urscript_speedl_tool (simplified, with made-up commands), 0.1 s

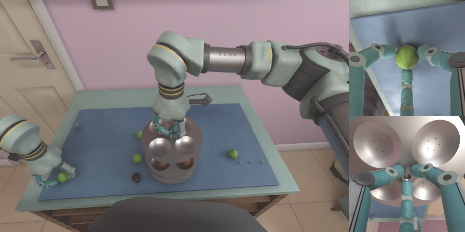R -6 398 318, 0 100 0, -43 0 -90, 13, tips 0 -14 146, 13 8 147, -13 8 146. L -388 563 257, 0 100 0, -44 0 90, 38, tips 0 26 147, 24 -14 147, -23 -13 147. Base. Camera 599, 0 72 69, 100 0 0

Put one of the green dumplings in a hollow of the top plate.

right: speedl(in_tool([-0.002, 0.000, 0.093, 0.00, 0.00, 0.00]), a=5)
right: rq_move(255)
right: set_thumb([0.000, 0.000, 0.000])
right: set_index([0.000, 0.000, 0.000])
right: set_middle([0.000, 0.000, 0.000])
left: speedl(in_tool([0.000, 0.000, 0.000, 0.00, 0.00, 0.00]), a=5)
left: rq_move(223)
left: set_thumb([0.000, -0.023, 0.000])
left: set_index([-0.017, 0.008, 0.000])
left: set_middle([0.018, 0.010, 0.000])
set_base([0.000, 0.000, 0.00])
